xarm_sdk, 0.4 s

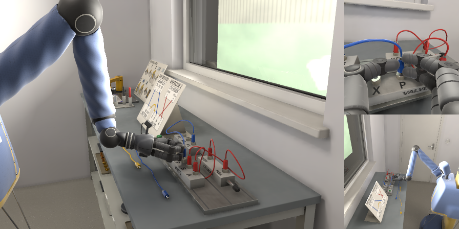R 818 -191 95, 97 -15 -21, -15 -99 2, 4, tips 0 -16 160, 15 9 161, -15 13 161. Base. Camera 573 -1284 538, 18 95 -27, 98 -19 -1
arm.set_servo_cartesian([818.1, -191.3, 95.2, 175.9, -77.7, -4.6])
arm.set_gripper_position(22)
arm.move_thumb(0.0, -15.6, 159.8)
arm.move_index(15.2, 9.1, 160.8)
arm.move_middle(-15.2, 12.7, 161.2)
base.move(0.0, 0.0, 0.0)

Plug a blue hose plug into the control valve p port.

arm.set_servo_cartesian([817.5, -192.1, 85.0, 174.6, -77.6, -3.3])
arm.set_gripper_position(0)
arm.move_thumb(0.0, 5.0, 145.3)
arm.move_index(15.2, -6.1, 150.2)
arm.move_middle(-15.2, -6.2, 150.0)
base.move(0.0, -0.1, 0.0)
